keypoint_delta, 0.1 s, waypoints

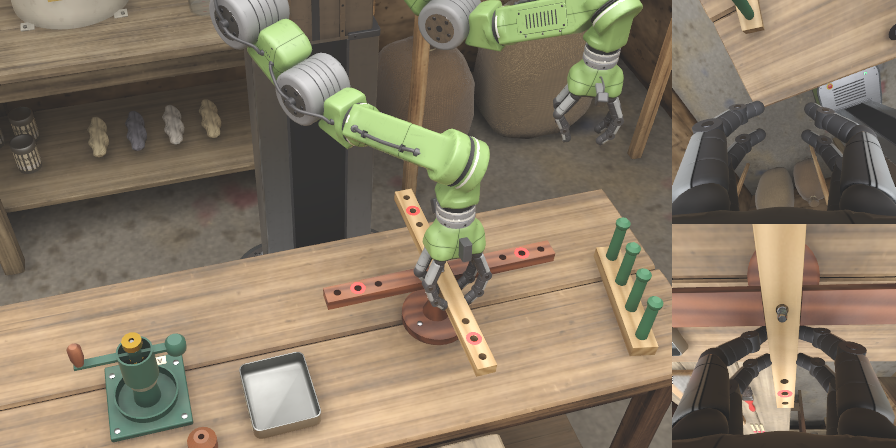R 188 1078 879, 4 98 -18, 96 1 27, 25, tips 19 -21 146, 18 20 145, -18 20 146, -18 -21 146. L 457 1017 1215, 0 100 -7, -99 1 14, 44, tips 18 30 147, 18 -30 146, -18 -30 146, -18 30 146. Base. Camera 2003, 0 72 69, 100 0 0

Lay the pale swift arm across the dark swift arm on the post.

R499500502515499500487498493t500512496i500481493m500483494r500518494 L499500500497500500506500499i500500500m500500500r500500500 B500500500
